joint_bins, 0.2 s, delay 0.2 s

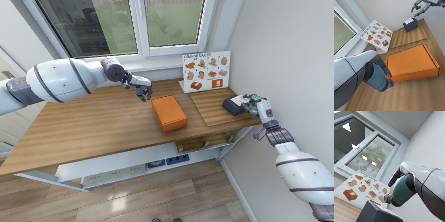R joints 6 42 12 103 -1 19 48, 680 -482 152, 91 23 -34, 33 6 94, 15, tips 21 33 153, 23 83 155, 9 55 93. L joints 96 54 -84 110 77 -52 9, 686 128 165, 0 -1 -100, -66 75 -1, 0, tips 21 -44 153, 25 -72 155, 9 -54 93. Torso joints 511. Base. Head 0 48. Camera 172 0 621, 67 0 -74, 0 -100 0

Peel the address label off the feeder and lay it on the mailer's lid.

132 126 129 113 128 141 125 32 128 128 128 128 128 128 128 128 128 128 128 128 128 128 128 128 0 128 128 128 128 128 128 128 128 128 128 128 128 128 128 128
